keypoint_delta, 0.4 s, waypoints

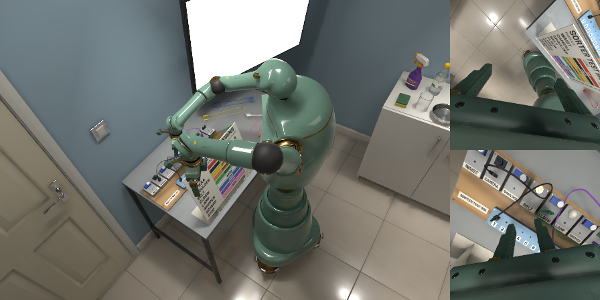R -392 1303 1097, -19 98 -3, -17 0 99, 33. L -196 988 681, 0 100 0, 3 0 100, 110. Base. Camera 1487, -7 77 64, 100 10 0

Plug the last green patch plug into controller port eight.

R556500603576505482552505542 L500500501 B500500500
